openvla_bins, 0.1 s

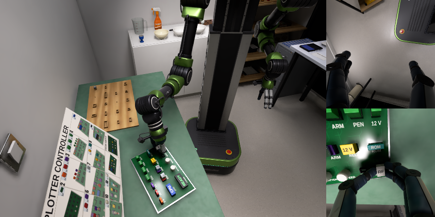R -21 178 851, 2 65 76, -51 -65 57, 17, tips 0 -17 143, 12 17 146, -12 17 147. L 601 -40 1111, -1 92 38, 15 -37 92, 126, tips 0 75 145, 12 -74 147, -12 -74 147. Base. Camera 1594, -4 -72 -69

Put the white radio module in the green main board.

128 126 126 125 128 129 32 128 128 128 128 128 128 128 128 128 128 128 128 128 128 128 255 128 128 128 128 128 128 128 128 128 128 128 128
